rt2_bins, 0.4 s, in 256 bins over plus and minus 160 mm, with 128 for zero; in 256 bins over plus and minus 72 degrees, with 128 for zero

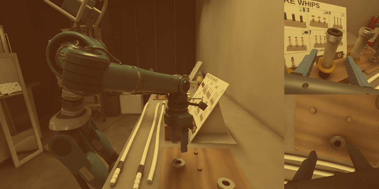R 399 -360 81, 0 1 -100, 16 -99 -1, 64. L 455 21 189, 64 -74 -22, -76 -65 0, 60. Base. Camera 229 -871 388, 10 97 -23, 99 -12 -7

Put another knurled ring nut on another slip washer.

0 123 116 113 128 128 140 105 128 128 128 128 128 128 115 128 128 128
